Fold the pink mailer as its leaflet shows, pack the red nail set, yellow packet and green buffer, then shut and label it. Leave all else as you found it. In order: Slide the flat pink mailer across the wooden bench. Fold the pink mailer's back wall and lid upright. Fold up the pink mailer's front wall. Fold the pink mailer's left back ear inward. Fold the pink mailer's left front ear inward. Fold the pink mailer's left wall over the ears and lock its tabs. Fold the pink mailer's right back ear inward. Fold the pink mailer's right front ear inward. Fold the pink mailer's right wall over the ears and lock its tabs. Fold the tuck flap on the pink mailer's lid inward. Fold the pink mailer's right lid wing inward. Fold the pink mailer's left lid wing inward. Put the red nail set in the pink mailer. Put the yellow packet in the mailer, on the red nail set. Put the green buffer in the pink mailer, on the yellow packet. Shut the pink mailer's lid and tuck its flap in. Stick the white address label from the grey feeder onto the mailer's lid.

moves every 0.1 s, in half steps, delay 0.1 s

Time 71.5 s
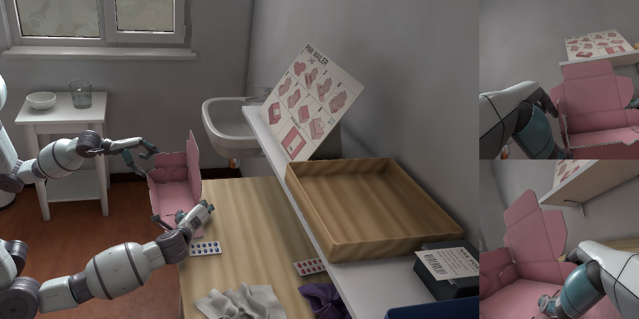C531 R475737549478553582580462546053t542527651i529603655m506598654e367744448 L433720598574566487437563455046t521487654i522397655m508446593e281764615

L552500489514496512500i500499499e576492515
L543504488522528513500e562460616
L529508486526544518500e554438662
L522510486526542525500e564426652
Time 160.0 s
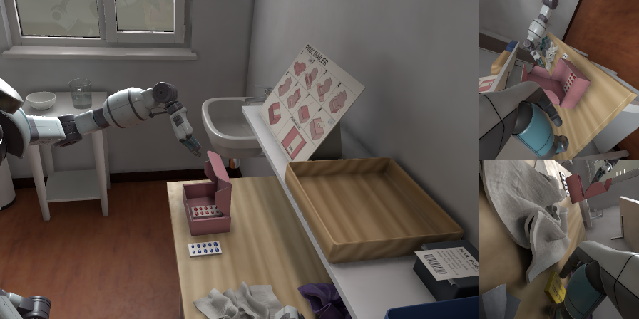C531 R562736423561577516475500597032t520525653i521600654m509554593e437708352 L475705611555582515473500596010t522463653i524421655m509445593e340703624

Rt502503500
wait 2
Rt502503500
hold
Rt502501500i501497500m500500499
Rt502505500i501492500m500500497
Rt503510498i502488499m500499496
Rt503511498i502487499m500500496
Rt502510499i502488499m500500496
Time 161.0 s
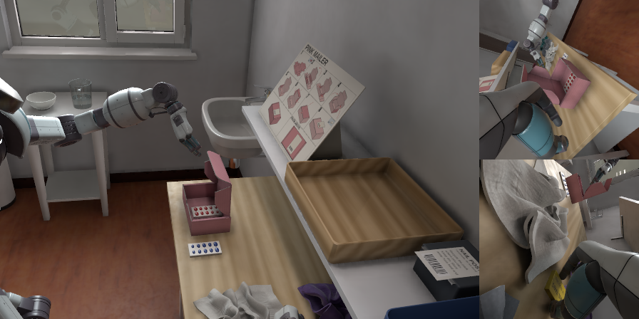C531 R562736424561577516475499597022t521532652i521594654m509554589e437708352 L474705611555582515473500596010t522463653i524421655m509445593e340703624

Ri501489499m500500496
Rm500500496
Rt501507499i501488499m500500496
Rt502508499m500500496
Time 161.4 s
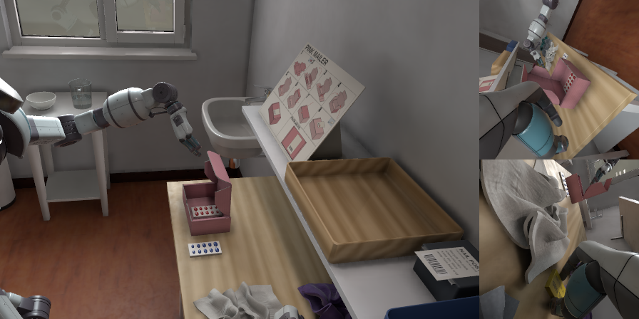C531 R562735424561577516475499597021t521533652i521593654m509554584e437708352 L474705611555582515473500596010t522463653i524421655m509445593e340703624

R502506499m500500496
R502498499t502509498i502487498m500500497
R502492499m500501497
R502484499
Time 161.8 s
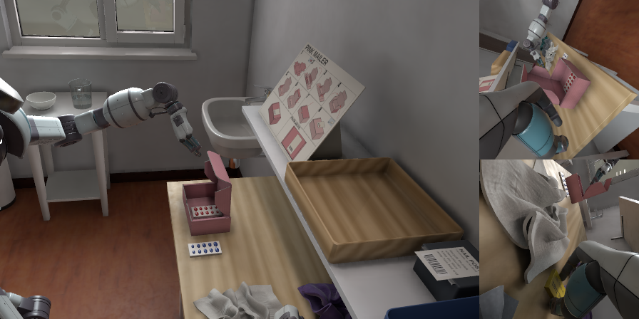C531 R562735424561578516475500597020t521533653i522592655m509554580e437708352 L475705611555582515473500596010t522463653i524421655m509445593e340703624

R500480500
R499478498
R497474500t500511498m500501500e503486490
R496464498e503482488
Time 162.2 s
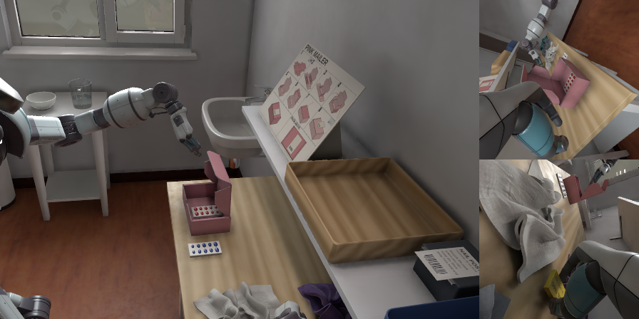C531 R562730423561578515475500597021t522532653i522592654m509555579e438706351 L475705611555582515473500596010t522463653i524421655m509445593e340703624

R493452498e503480488
R489440498
R476440511
R459454536
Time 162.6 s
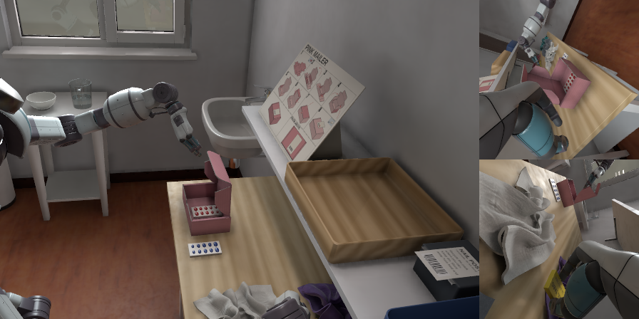C531 R559718424561578515475500597022t521532653i522592654m509556579e438701348 L475705611555582515473500596010t522463653i524421655m509445593e340703624

R441474564
R423488588
R411494602
R409496606
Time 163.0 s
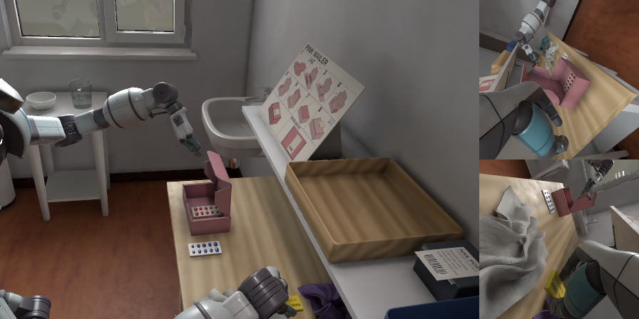C531 R543715441561578515476501597022t521532653i522592654m509556579e435704346 L475705611555582515473500596010t522463653i524421655m509445593e340703624

R411496604
R408498604e501518514
R409496606e506518521
R409494606
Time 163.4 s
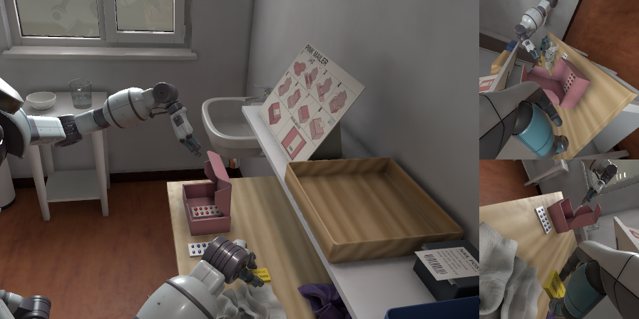C531 R524714463561578515476501597022t521532653i522592654m509556579e435708349 L475705611555582515473500596010t522463653i524421655m509445593e340703624

R411494604
R411496604
R411498604
R409496606
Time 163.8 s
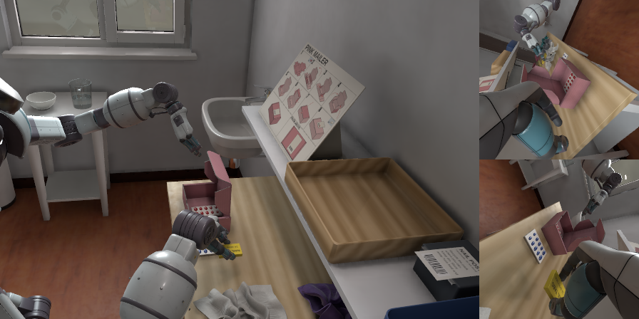C531 R504713486561578515476501597022t521532653i522592654m509556579e438714361 L475705611555582515473500596010t522463653i524421655m509445593e340703624

R414496605
R424498605
R439502608503498500500
R456506611
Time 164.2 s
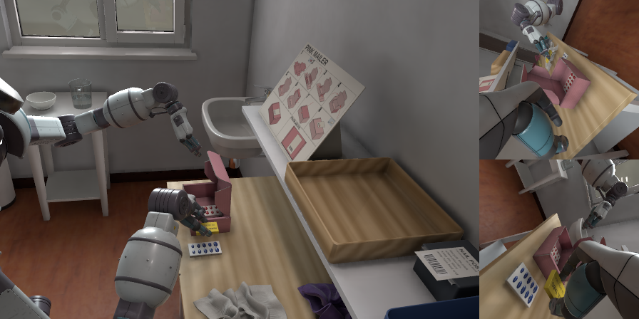C531 R487712509561578515475500597022t521532653i522592654m509556579e443721379 L475705611555582515473500596010t522463653i524421655m509445593e340703624

R467508610500498500500
R471510612
R471510612
R473508610
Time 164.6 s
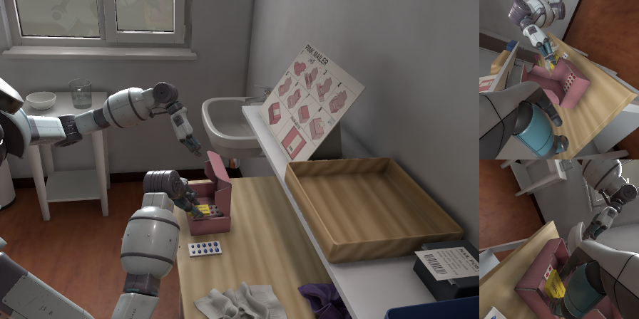C531 R481714533561578515475500597022t521532653i522592654m509556579e446724402 L475705611555582515473500596010t522463653i524421655m509445593e340703624

R478506584
R488504541
hold
hold
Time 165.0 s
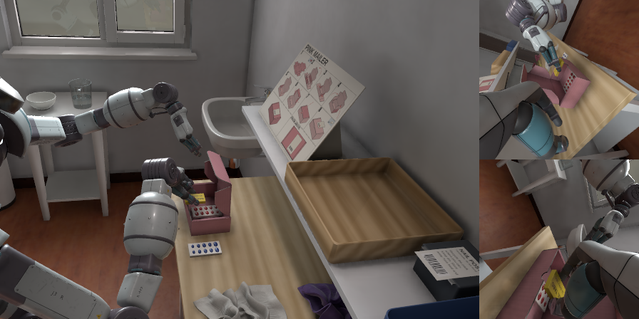C531 R477715544561578515475500597022t521532653i522592654m509556579e447724413 L475705611555582515473500596010t522463653i524421655m509445593e340703624

hold
hold
hold
hold
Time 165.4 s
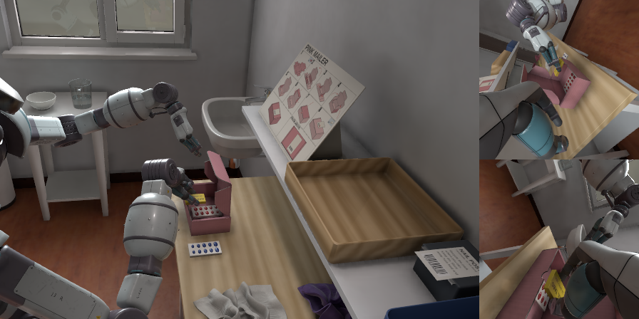C531 R478715544561578516475500597022t521532653i522592654m509556579e447724413 L475705611555582515473500596010t522463653i524421655m509445593e340703624

R501500502
hold
R500500500
hold
R504502502
R524504522
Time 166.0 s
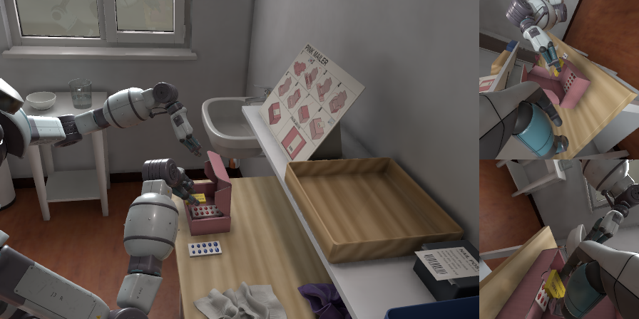C531 R478715544561578516475500597022t521532653i522592654m509556579e447724413 L475705611555582515473500596010t522463653i524421655m509445593e340703624

R542510543
R542522543
R530538530498502501500
R515550514500500503500
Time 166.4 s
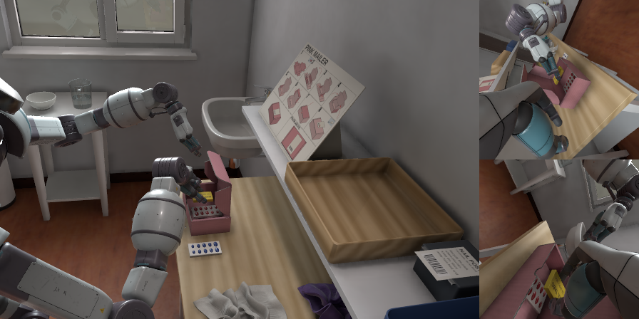C531 R485719552560578515475500597022t521532653i522592654m509556579e447723419 L475705611555582515473500596010t522463653i524421655m509445593e340703624

R506556501501500504500
R500552497
R500538500
R500522500
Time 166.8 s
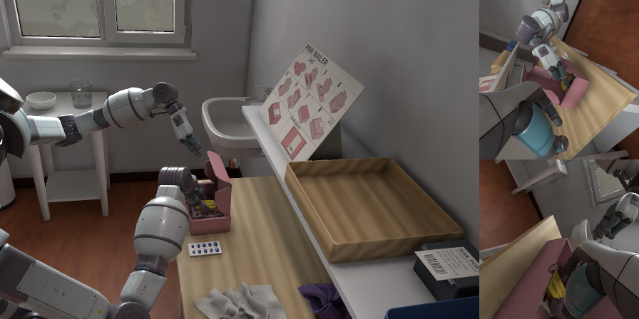C531 R486730553559580515475500597022t521532653i522592654m509556579e444727418 L475705611555582515473500596010t522463653i524421655m509445593e340703624

hold
hold
hold
hold
Rt500506499i500495500
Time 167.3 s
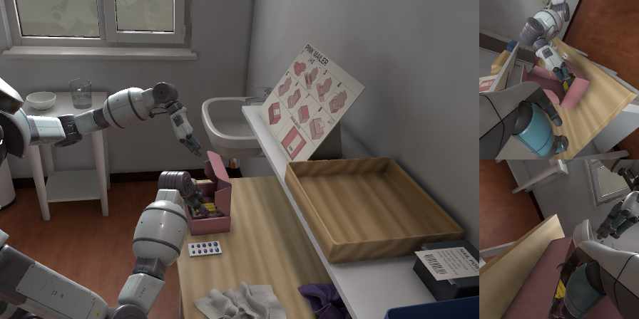C531 R487732553559579515475500597021t521532653i522592654m509556579e444727417 L475705611555582515473500596010t522463653i524421655m509445593e340703624

Rt501500500i500499500
Rt500499500i500501500
hold
Rt500499500i500501500
Rt500499500
Rt500494500i500505500m500500501
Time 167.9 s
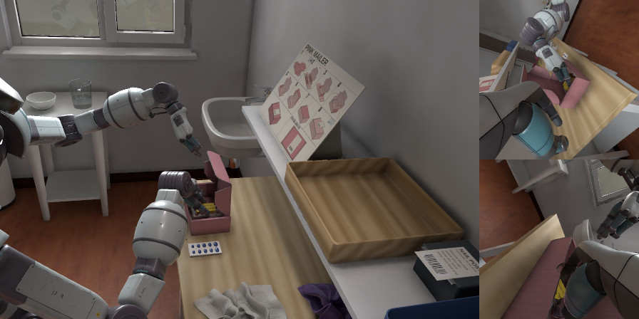C531 R487732553559579515475500597025t521530653i522594655m509556579e444727417 L475705611555582515473500596010t522463653i524421655m509445593e340703624

Rt500487500i500509500m500499506
Rt501485500i500511500m500500507
Rt501486500i500511500m500500507
Rt501488500i500510500m500500507
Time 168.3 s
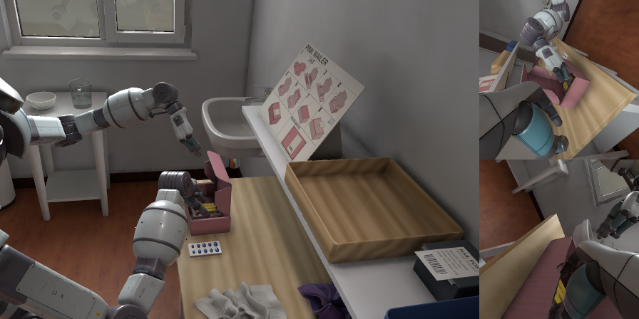C531 R487732553559579515475500597043t521517653i522604655m509556585e444727417 L475705611555582515473500596010t522463653i524421655m509445593e340703624

Rt500488500i500510500m500499506
Rt500488500i500511500m500499505
Rt500489500i500511500
Rt500490500i500509500
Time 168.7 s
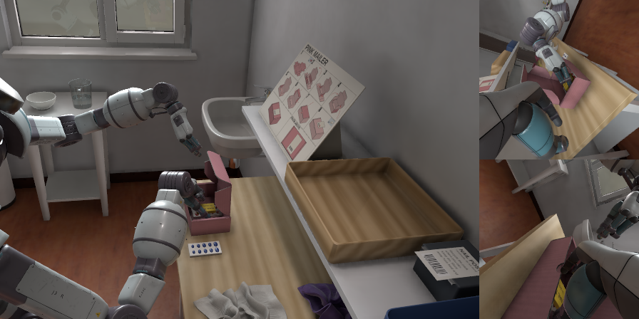C531 R487732553559579515475500597064t522502653i521618655m509555592e444727417 L475705611555582515473500596010t522463653i524421655m509445593e340703624

Ri500504500
Ri500499500
hold
Ri500498500
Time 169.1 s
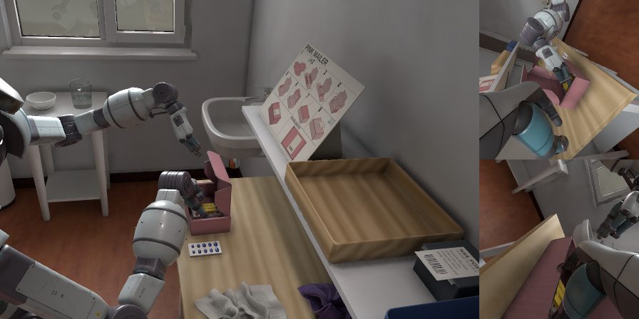C531 R487732553559579515475500597075t521494653i521624655m509554593e444727417 L475705611555582515473500596010t522463653i524421655m509445593e340703624

hold
R497486500498500501500
R492462499
R480436493
R467420482
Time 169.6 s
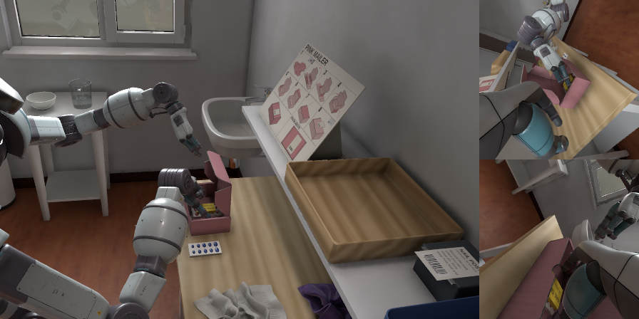C531 R485726552559580515475500597074t521494653i521621655m509555593e446725419 L475705611555582515473500596010t522463653i524421655m509445593e340703624

R474424455
R494448419
R514474389500498503500
R522486373
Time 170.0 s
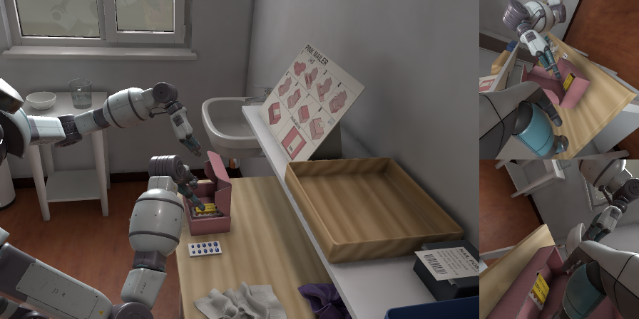C531 R482712540559580515475500597074t521494653i521622655m509555593e448721407 L475705611555582515473500596010t522463653i524421655m509445593e340703624

R524490369
R524490369
R536494378e474490392
R552502396499500498500e474490409
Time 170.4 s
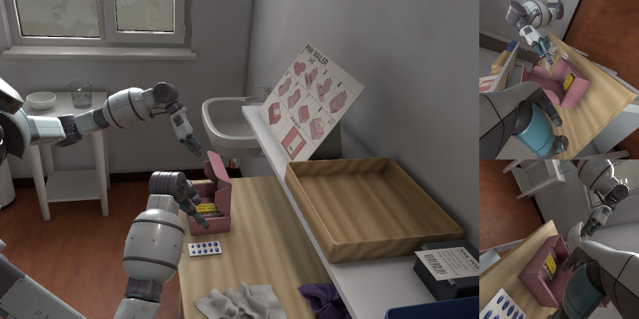C531 R487710512558580516474500597074t521494653i521622655m509555593e444720382 L475705611555582515473500596010t522463653i524421655m509445593e340703624

R576514425501500494500e482486433
R602526456501500492500e492488463
R621534474501498492500e503492490
R627536482501498492500
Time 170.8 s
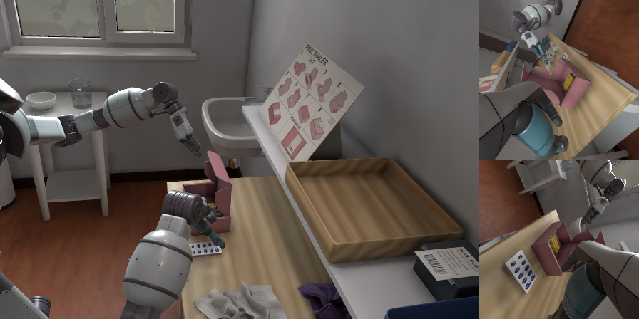C531 R505713499561577517473500596074t521494653i521622655m509555593e443717373 L475705611555582515473500596010t522463653i524421655m509445593e340703624

R627536482503498490500
R627534482503498488500
R625534484503498488500
R625532486502498489500
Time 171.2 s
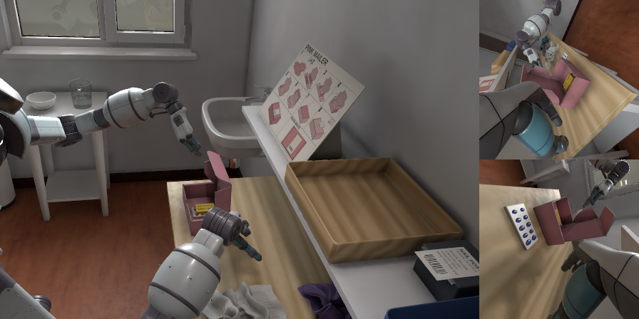C531 R533720495566573520471500596074t521494653i521622655m509555593e446715376 L475705611555582515473500596010t522463653i524421655m509445593e340703624

R624528495501498492500
R622518506502500493500
R618510517
R617502522
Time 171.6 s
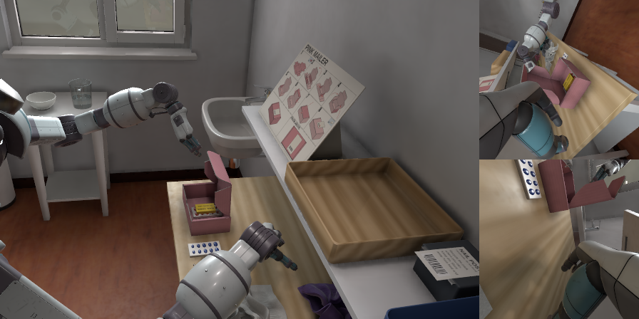C531 R560726495569569522470500595074t521494653i521622655m509555593e453710389 L475705611555582515473500596010t522463653i524421655m509445593e340703624

R615498526
R609498526
R590500523
R548498514
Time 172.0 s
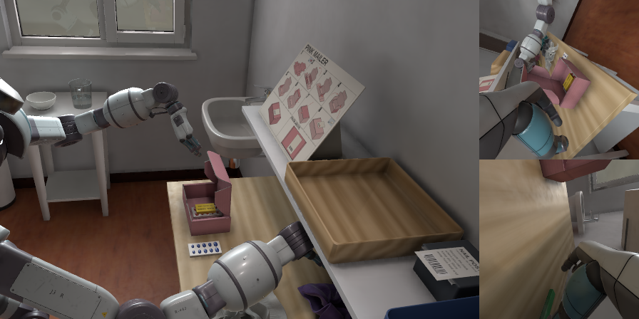C531 R584726500569569523470499595074t521494653i521622655m509555593e463698410 L475705611555582515473500596010t522463653i524421655m509445593e340703624

hold
R499498498
hold
R501500502499500498500
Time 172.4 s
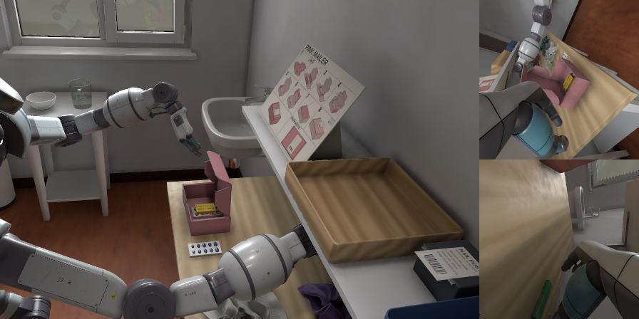C531 R587726501569569522470500595074t521494653i521622655m509555593e463697412 L475705611555582515473500596010t522463653i524421655m509445593e340703624

R502502503
R514516505
R530534507
R533540508
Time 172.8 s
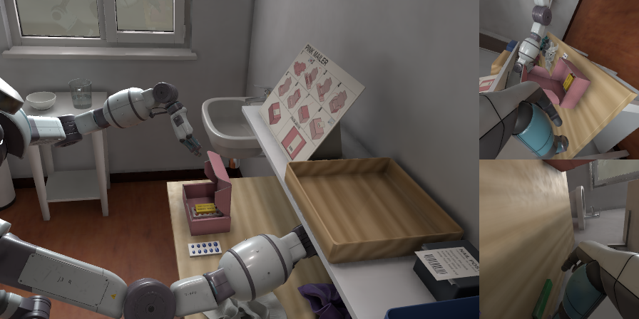C531 R589728502570568522470500595074t521494653i521622655m509555593e464695417 L475705611555582515473500596010t522463653i524421655m509445593e340703624

R523536508
R515530504499500498500
R511526502
R506518501
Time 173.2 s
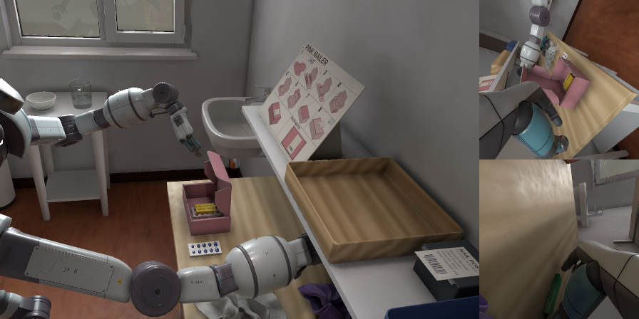C531 R594735503570568522469500595074t521494653i521622655m509555593e465692424 L475705611555582515473500596010t522463653i524421655m509445593e340703624

hold
hold
R506506501i501498500
R510508503t500504500i500495500
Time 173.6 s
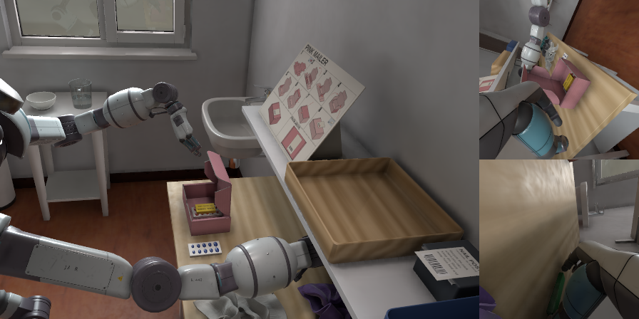C531 R595737503570568522469500595074t521494653i521622654m509555593e465692425 L475705611555582515473500596010t522463653i524421655m509445593e340703624

R508508501i501494500
Rt501505500i501493501
R502508499t501505500i501493501
Rt501506500i501492501
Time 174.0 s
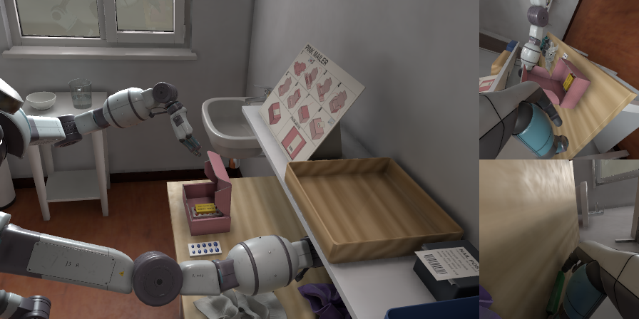C531 R596737504570568522469500595070t520497653i520619654m509555593e466690427 L475705611555582515473500596010t522463653i524421655m509445593e340703624

Rt501506500
Rt502506500i502494500
Rt502506500i502494500
Rt502506501i502493501
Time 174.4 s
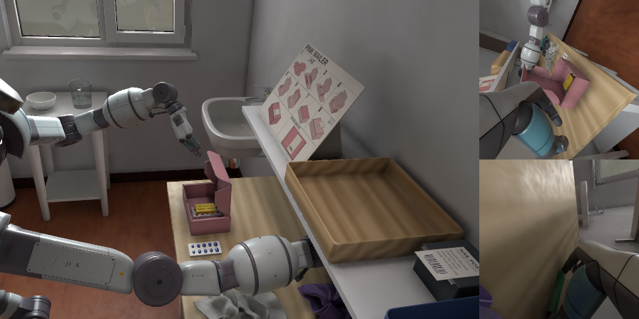C531 R596737504570568522470500595061t519503653i520613654m509555593e466690427 L475705611555582515473500596010t522463653i524421655m509445593e340703624

Rt502507501i502492501
hold
Rt502504500
Rt502502500i502496500
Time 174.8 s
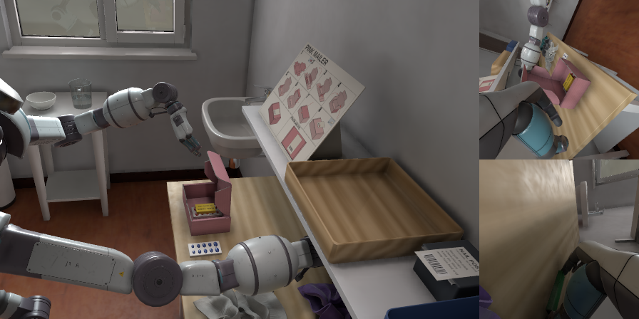C531 R596736504570568522470500595055t520507653i520610654m509555592e466690427 L475705611555582515473500596010t522463653i524421655m509445593e340703624

Rt502506500i502492501m500500497
Rt502511501i502487501m500499496
Rt502511500
Rt502512500i502486500m500500496
Rm500500496
Rm500500496
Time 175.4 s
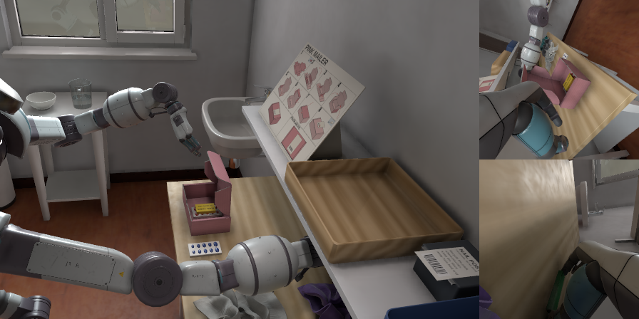C531 R596736504570568522470500595053t519509653i520609654m509554587e466690427 L475705611555582515473500596010t522463653i524421655m509445593e340703624

R502508499m500500496
R499502498
R499494498m500500496
R499488498
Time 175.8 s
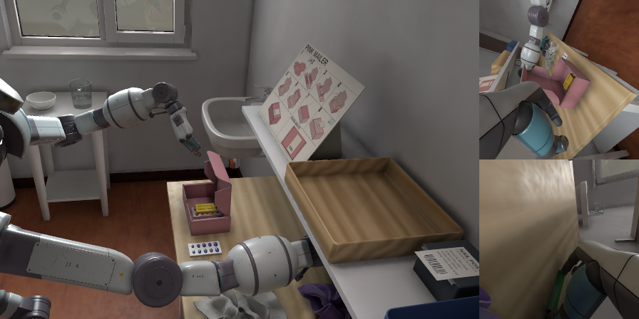C531 R596736504570568522470500595053t521508653i521609654m509554582e466691426 L475705611555582515473500596010t522463653i524421655m509445593e340704624

R497482500m500501497
R494480499
R496482498
R496480498
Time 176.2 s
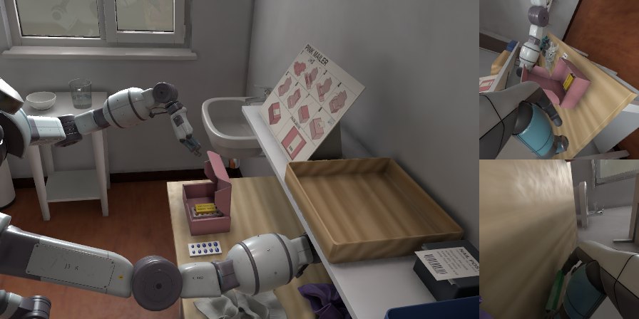C531 R595732504570568522470501595053t521508653i521608654m509555579e466691424 L475705611555582515473500596010t522463653i524421655m509445593e340703624

R490478497
R464476492e488530441
R436476485
R410484477
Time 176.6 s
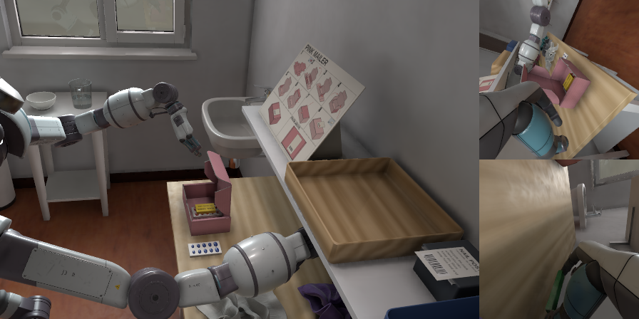C531 R588727502570568521470501595053t521508653i521608654m509555579e463697412 L475705611555582515473500596010t522463653i524421655m509445593e340703624

R391494474
R378498474
R372498473
R368494481e448540404
